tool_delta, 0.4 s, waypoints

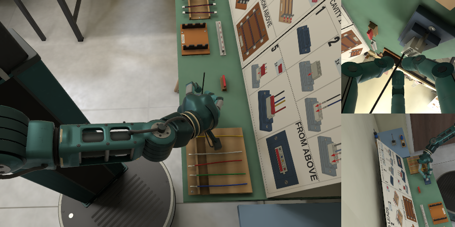R 52 573 362, 14 56 82, -99 9 10, 13, tips 0 -16 153, 13 7 152, -12 7 152. Base. Camera 1409, -5 88 47, 100 5 0

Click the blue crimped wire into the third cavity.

R498500499t500501500i500500501m499500500 B500500500
